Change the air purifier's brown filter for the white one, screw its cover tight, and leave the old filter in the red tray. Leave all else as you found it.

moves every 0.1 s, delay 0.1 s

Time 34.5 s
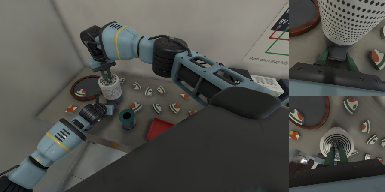C552 R450602363500600500571500570015e518547326 L449644346510572569599500486050e408595240 E470551

R499500500500445500500
R500500500500447500500
R499500500499459500500
R499500500499473500500
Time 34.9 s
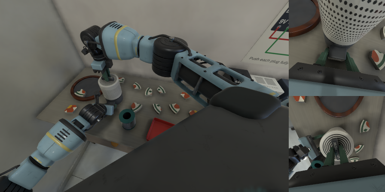C552 R450602363500600500500500600015e517546326 L449644346510571569599500486050e408595240 E470551

R499498499500487500500
R500497500500496500500
R500497500
hold
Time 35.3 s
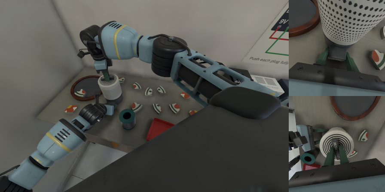C552 R450601363500600500483500599015e517546326 L449644346510571569599500486050e408595240 E470551

hold
hold
R500491500
R500482500
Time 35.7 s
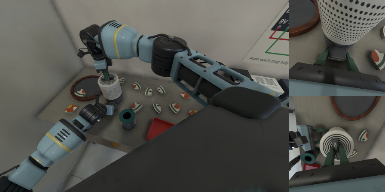C552 R450600363500600500483500599015e517545326 L449644346510571569599500486050e408595240 E470551

R500470500
R500461500 L500500500499500501530
R500454501
R501455501 L500499499
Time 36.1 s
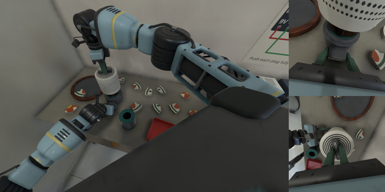C552 R450585363500600500483500599015e517537325 L449644346510572569599500486068e408595240 E470551

R507462504500501500500 L500490496
R516472509500502500500 L499479493
R529485517500504500500 L499468493
R539495523500505500500 L500461495501500499530
